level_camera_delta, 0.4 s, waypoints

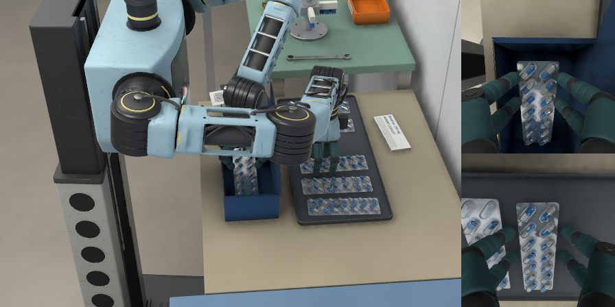R 178 1139 1372, 0 100 0, -7 0 100, 54, tips 19 -35 131, 19 35 131, -19 35 131, -19 -35 131. L -5 1090 1326, -2 96 26, 100 0 6, 43, tips 19 29 131, 19 -30 131, -19 -30 131, -19 29 131. Base. Camera 1961, -2 63 78, 100 3 0

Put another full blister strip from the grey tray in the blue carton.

R500506500500500500479t500512500i500488500m500488500r500512500 L501523500499501499485t500500500i500503499m500502499r500498499 B500500500
